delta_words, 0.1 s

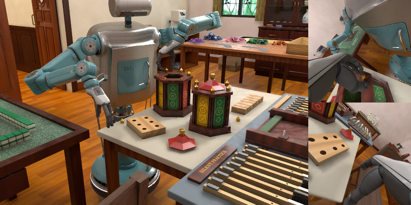R -214 475 1103, -1 100 0, 58 1 -81, 96, tips 15 -12 123, 21 106 124, 4 106 125. L 60 335 1437, 3 100 -1, 93 -2 36, 35, tips 15 -22 124, 24 -72 125, 6 -72 125. Base. Camera 544, 0 34 94, 100 1 0

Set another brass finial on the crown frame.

R right 0 L right 15 up 30 near 6 ccw 2 open 1t500501500i500500500m500500500
